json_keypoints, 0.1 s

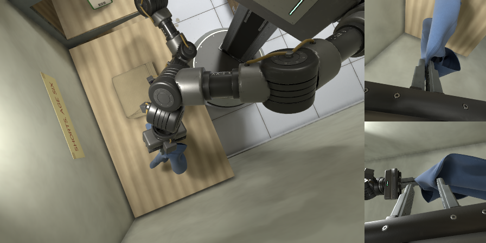R 553 -99 306, 85 24 47, 46 10 -88, 45. L 651 -18 411, 41 17 -90, -79 56 -26, 4. Base. Camera 597 12 1226, -6 -4 -100, -54 84 0
{"right": {"points": [451.4, -127.7, 249.3, 538.4, -102.9, 334.6, 568.3, -96.1, 277.5]}, "left": {"points": [601.2, -37.9, 518.9, 641.1, -11.0, 408.2, 660.4, -24.6, 414.6]}, "base": [0.0, 0.0, 0.000]}

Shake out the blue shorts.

{"right": {"points": [458.7, -131.3, 243.6, 538.6, -97.5, 332.7, 573.4, -98.0, 278.1]}, "left": {"points": [601.0, -38.2, 519.3, 642.4, -12.3, 409.2, 658.2, -23.5, 414.4]}, "base": [0.1, 0.0, 0.000]}
